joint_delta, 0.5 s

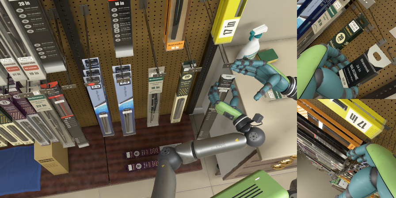R joints 66 53 -20 119 107 -39 89, 419 -119 1485, -23 96 17, 97 21 10, 96, tips 15 -12 123, 21 106 124, 4 106 125, -13 107 122, -28 104 102. L joints 59 -17 -70 93 -43 -115 149, 532 -153 1224, 96 -29 -5, -29 -96 -1, 45, tips 16 -17 124, 21 -76 126, 4 -77 125, -12 -76 121, -27 -75 109. Camera 54 269 2260, 42 -11 -90, -21 -98 2

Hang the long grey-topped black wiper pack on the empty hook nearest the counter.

L566519515487574507513485t501490499i500506499m500502500r499501500l500500500
